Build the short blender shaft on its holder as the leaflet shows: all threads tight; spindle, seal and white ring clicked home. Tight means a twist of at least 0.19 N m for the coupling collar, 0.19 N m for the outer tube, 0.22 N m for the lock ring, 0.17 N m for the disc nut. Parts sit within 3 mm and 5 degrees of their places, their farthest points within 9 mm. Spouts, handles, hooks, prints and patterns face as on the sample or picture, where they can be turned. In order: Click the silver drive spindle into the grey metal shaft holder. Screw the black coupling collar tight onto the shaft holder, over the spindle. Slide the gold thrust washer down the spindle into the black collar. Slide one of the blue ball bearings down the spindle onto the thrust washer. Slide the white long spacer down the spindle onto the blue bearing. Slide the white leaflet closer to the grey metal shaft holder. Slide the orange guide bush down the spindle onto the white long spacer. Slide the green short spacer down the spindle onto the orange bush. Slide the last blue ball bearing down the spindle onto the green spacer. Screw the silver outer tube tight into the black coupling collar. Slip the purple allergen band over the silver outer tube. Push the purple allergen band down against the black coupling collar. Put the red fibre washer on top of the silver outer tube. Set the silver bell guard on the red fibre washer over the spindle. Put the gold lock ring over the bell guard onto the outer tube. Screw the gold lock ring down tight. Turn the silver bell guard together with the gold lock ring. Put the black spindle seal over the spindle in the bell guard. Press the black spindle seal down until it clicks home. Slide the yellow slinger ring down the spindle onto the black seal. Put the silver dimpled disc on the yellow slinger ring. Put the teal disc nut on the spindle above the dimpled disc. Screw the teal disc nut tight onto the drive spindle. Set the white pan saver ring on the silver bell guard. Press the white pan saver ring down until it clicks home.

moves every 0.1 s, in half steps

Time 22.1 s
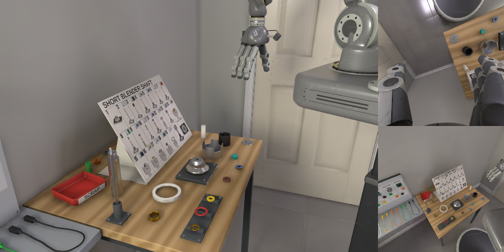C522 R564564559500600500427500432153t500408676i530590678m500590678r470590678e591428491

hold
Ri500503499r500503499
Ri500513494r500513494
Ri500520490r500520490
Ri500528482r500528482
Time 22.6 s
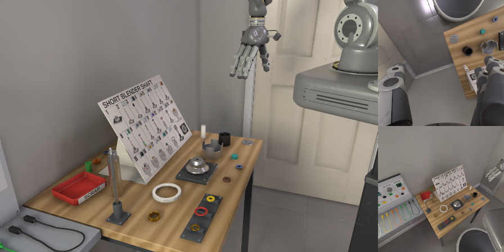C522 R564564559500600500427500432153t500408676i530605671m500590678r470605671e591428491

Ri500522485r500522485
Ri500515489r500515489
Ri500507494r500507494
hold
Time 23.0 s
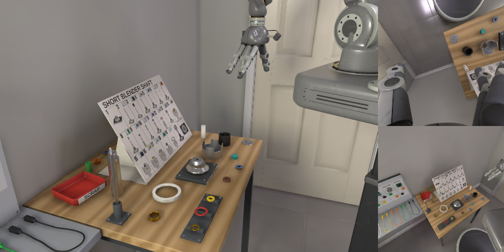C522 R564563559500600500427500432153t500407676i530623659m500590678r470623659e591428491

Ri500502498r500502498
R500494500i500503497r500503497
R500482500e500482500
R500464500i500504496r500504496e500464500
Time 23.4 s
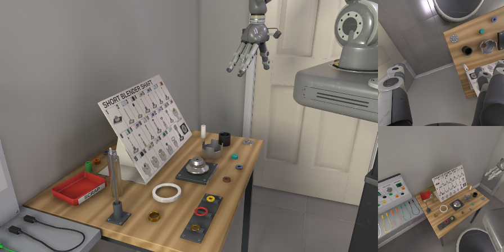C522 R564560559500600500427500432153t500407676i530621660m500590678r470621660e591427490

R500452500e500456498
R500450500e502456496
R500454500e502458498
R500460500e500460500
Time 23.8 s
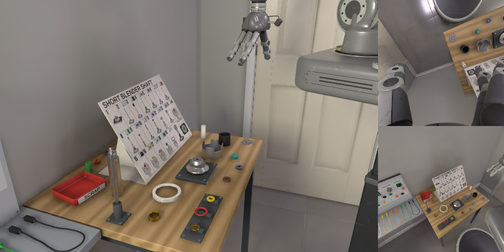C522 R564550559500600500427500432153t500407676i530621660m500590678r470621660e592417490

R500466500e498462502
R500474500e497464508
hold
hold
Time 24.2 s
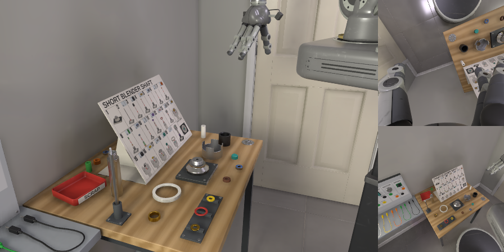C522 R564546559500600500427500432153t500407676i530621660m500590678r470621660e591410491

hold
hold
hold
R498494496500508500500
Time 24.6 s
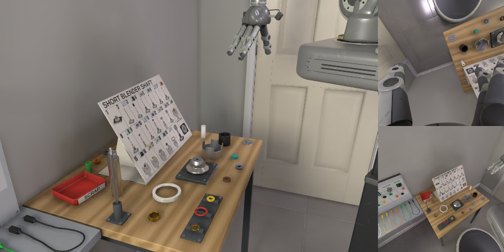C522 R564545559500600500426500432153t500407676i530621660m500590678r470621660e591410491

R495486492500518500500
R491472487498534498500
R484462481496550498500
R480452478496564498500
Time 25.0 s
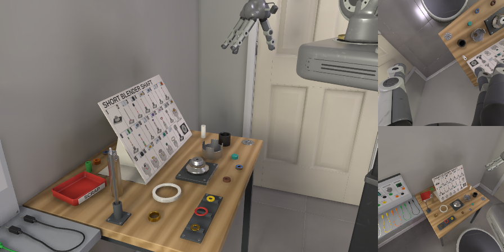C522 R562540556500600499412500452153t500407676i530621660m500590678r470621660e591409486

R478448474494576499500
R477448472494582499500
R475450472494584499500
R475452472494584501500
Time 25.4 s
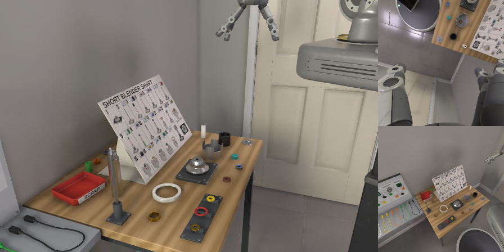C522 R556527549499600495402500520153t500407676i530621660m500590678r470621660e592406478

R477456470492584503500
R477460470492582503500
R477464472494582505500
R475468470496584504500
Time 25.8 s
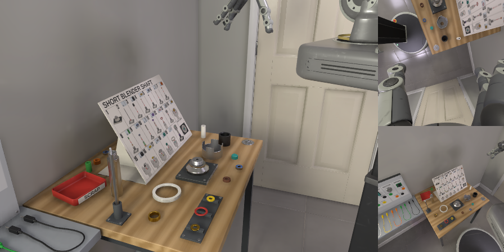C522 R551518543492599494434499575153t500407676i530621660m500590678r470621660e595403471

R477470468496582504500
R477472470497580506500
R479478472497580506500
R479482472499578506500
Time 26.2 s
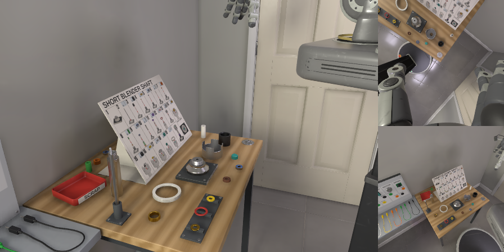C522 R546513536485599499491500600153t500407676i530621660m500590678r470621660e601401462

R477484472500574504500
R478486474500570504500
R480490476501568506500
R482494475501564506500
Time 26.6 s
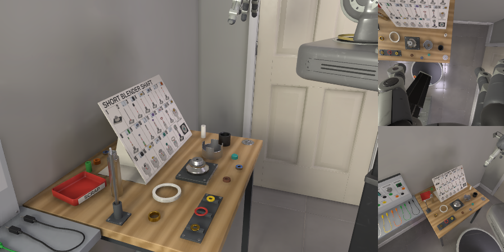C522 R541510531483598508543500590153t500407676i530621660m500590678r470621660e607400455

R484496477502560504500
R484498479502552502500
R487498485502536502500
R493500493500522502500
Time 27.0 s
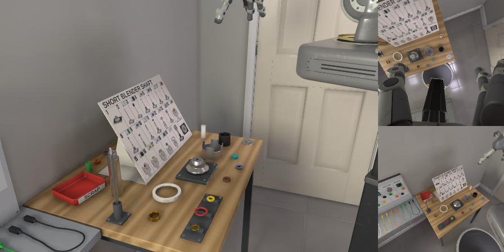C522 R538510527486598515571500570153t500407676i530621660m500590678r470621660e609400452

R498500496
R500500500500502500500
hold
hold
B500500501
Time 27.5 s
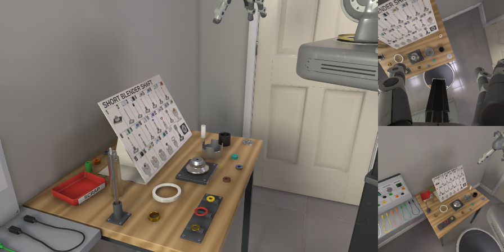C522 R538510527486598515573500568153t500407676i530621660m500590678r470621660e609400451

B501500509
B504500524
R498500498 B506500540
R496500498 B508500552
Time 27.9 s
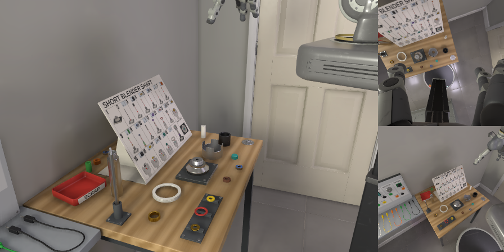C522 R529510520484598514567500575153t500407676i530621660m500590678r470621660e608400452

B509501561
B510501567
R500500498 B510501569
B510501567
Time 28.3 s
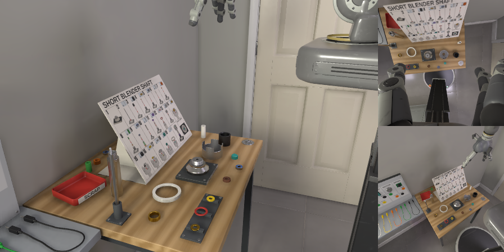C522 R511510503482598510550500587153t500407676i530621660m500590678r470621660e602400452

R500500500 B509501562
B508500553
B506500541
B504500527
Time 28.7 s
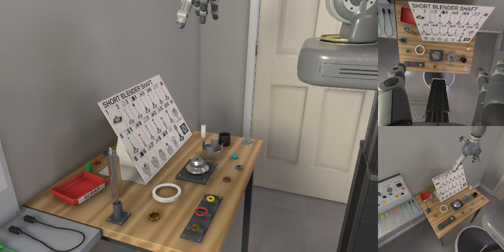C522 R500510488481598508536500593153t500407676i530621660m500590678r470621660e598400451

R502500502 B502500512
hold
hold
hold
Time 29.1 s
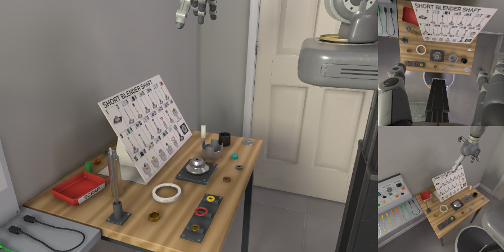C522 R500510487480598508535500594153t500407676i530621660m500590678r470621660e597400451

hold
R488500501
R472500502
R446500507
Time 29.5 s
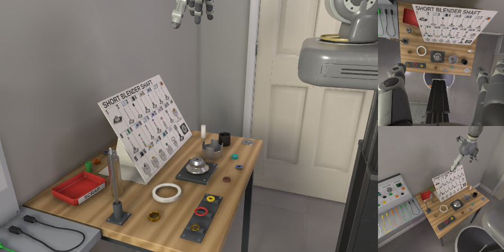C522 R496510488480598507535500594153t500407676i530621660m500590678r470621660e594400452

R422500509
R407502510
R399502511
R399500511
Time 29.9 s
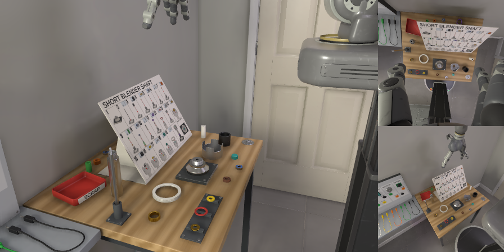C522 R477510489481598507535500594153t500407676i530621660m500590678r470621660e576402456

R399498511
R404498508
R416500507
R440500505
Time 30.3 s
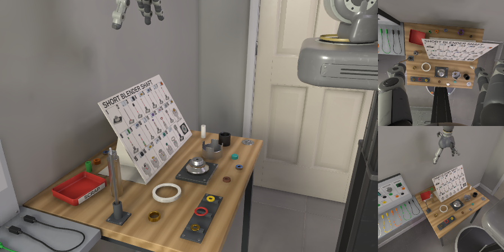C522 R455510491481598507535500594153t500407676i530621660m500590678r470621660e559408460

R464500505
R486498503
hold
hold
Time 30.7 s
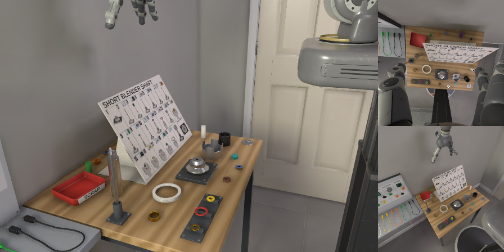C522 R452510492481598507535500594153t500407676i530621660m500590678r470621660e555410460

R500500500
R500502498t500504500i500503497m500496500r500503497
R499508490t500512500m500488500
R498518480
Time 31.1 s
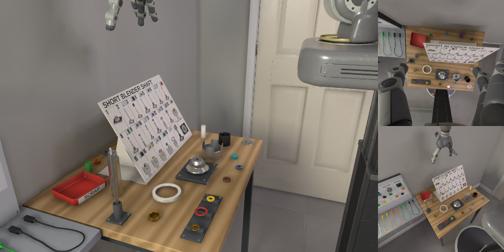C522 R451511490480598507535500594144t500415677i530621661m500582679r470620661e555410460

R497538460t500510499m500490499
R495554442t500508499m500490499
R494562430t500507500m500489500
R495566424t500507500m500488500
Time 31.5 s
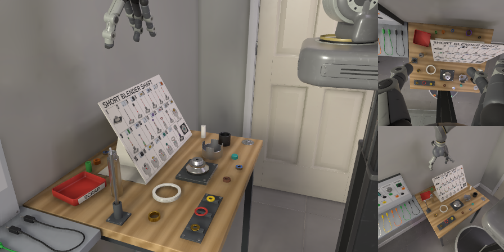C522 R450523477481598508535500594122t500425676i530620661m500569678r470620661e552411457

R497568422t500507500m500487500
R497568422t500507500m500488500
R497568422500500498500t500508500m500488500
R497566420499498494500t500508499m500488500
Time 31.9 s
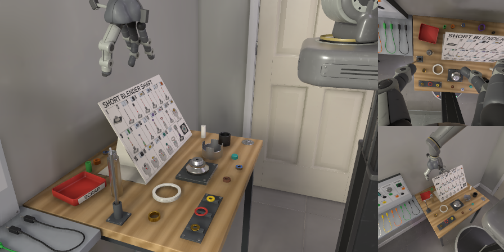C522 R450539460482598508535499594099t500432676i530620661m500555678r470620661e545415451

R495566420497496492500t500509499m500488500
R495568422497498492500t500509500m500488500
R493568424499498490500t500510500m500488500
R493568422499496490500t500510500m500488500
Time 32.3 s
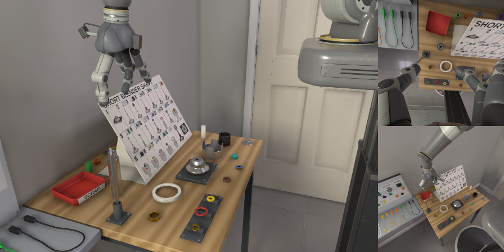C522 R449554442489599506533497594075t500442676i530620661m500540678r470620661e535423444

R491566420497496490500t500510500m500488500
R491562420497498488500t500510500m500488500
R491558424499498488500t500512500m500488500
R492554434499496490500t500512500m500495500e460552475
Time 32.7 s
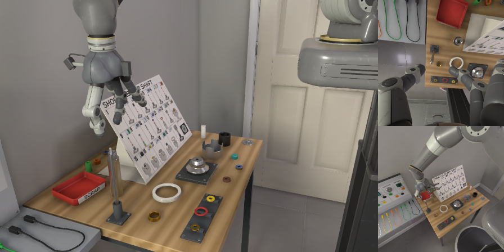C522 R447568425499600506531495595049t500454676i530620661m500526678r470620661e525434436

R494542456499496492500t500512500m500496500
R496526482t500512500m500498500
R500512496t500512500
R502504500498500500500t500512500
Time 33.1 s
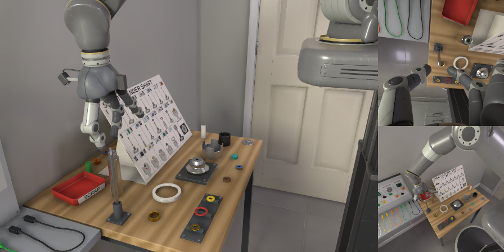C522 R447573421501600505530495595034t500467676i530620661m500524678r470620661e520440433

Rt500509498i500503497m500484495r500503497
Rt500503500i500504496m500499500r500505496
R500500500t500507498i500504497m500492497r500504497
R500508498t500501500i500505496m500508502r500505496
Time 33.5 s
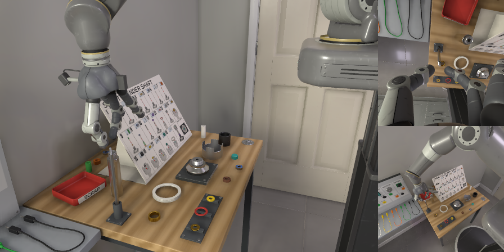C522 R447573421501600505530495595019t500475675i530621660m500517676r470622659e520441434

R500518498t500501501
R500528498t500499501i500502498
R500534500
R502538500i500502498r500502498
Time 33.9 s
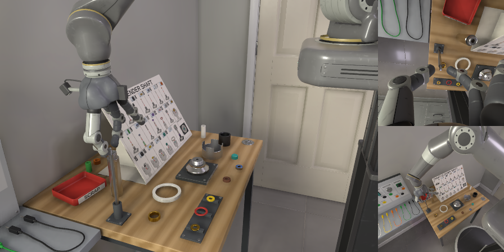C522 R447580420502600505530495595026t500474676i530622659m500523678r470623659e518444433

R502538500i500503497
R500532500
R498520500
R500510502i500504496
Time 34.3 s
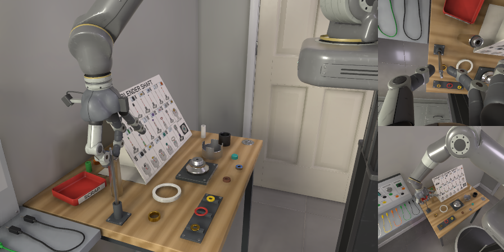C522 R447586420502600505529495595026t500474676i530622659m500523678r470623659e515448432

hold
hold
R500498500t500504500i500503498m500497500r500502498
Rt500505500m500496500
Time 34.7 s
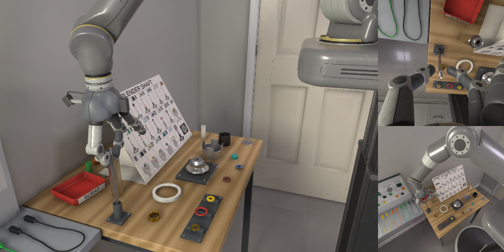C522 R447586420501600505530495595024t500476676i530623658m500522678r470623659e515448432

hold
Rt500505500m500496500
Rt500505500m500496500
Rm500496500
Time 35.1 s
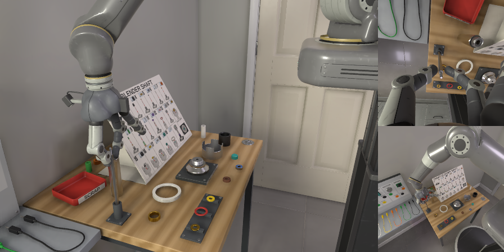C522 R447586420501600505530495595013t500481676i530624657m500518678r470622659e515448432

Rt500505500m500496500
Rt500505500m500496500
Rm500496500
Rt500506497i500499501m500490496r500502498
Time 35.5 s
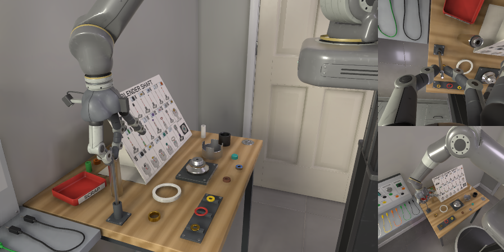C522 R447586420501600505530495595007t500485676i530625657m500515678r470622659e515448432

Rt500520489i500494505m500468482r500499501
Rt500534479i500493506m500451464r500496504
Rt500537476i500492506m500447459r500492506
Ri500492506r500491507
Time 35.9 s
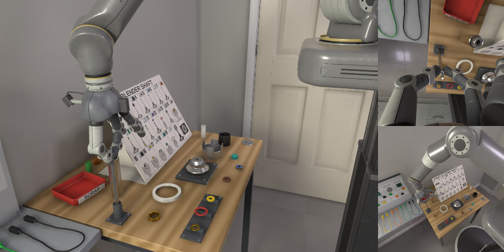C522 R447586420501600505530495595002t500487674i530617663m500513676r470616664e515448432

Ri500492506r500492506
Ri500492505r500492505
Rt500535478i500492505r500494504
R500496500i500492505r500495503
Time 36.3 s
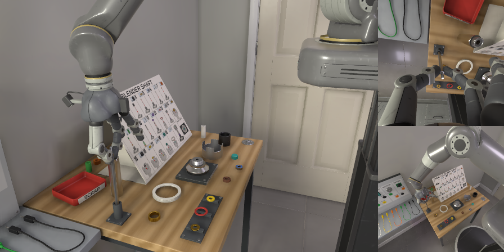C522 R447586420501600505530495595002t500488674i530607669m500513676r470607670e515448432

R500486500i500492505r500494503
R500472500i500492505r500496502
R500446500i500492504r500496502
R506428505r500495502
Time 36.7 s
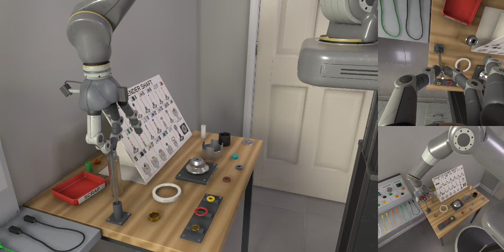C522 R447577420501600505530495595002t500488674i530598675m500513676r470602673e518444433

R529438530
R553464558i500497501r500495502
R567484575r500496502
R571494576e534456543
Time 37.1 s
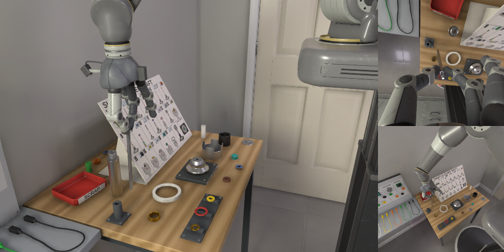C522 R459570433501600505530495595002t500488674i530594676m500513676r470596676e526432438

R573498574e532462543
R573500574e531464537
R573498572e533468535
R574498572
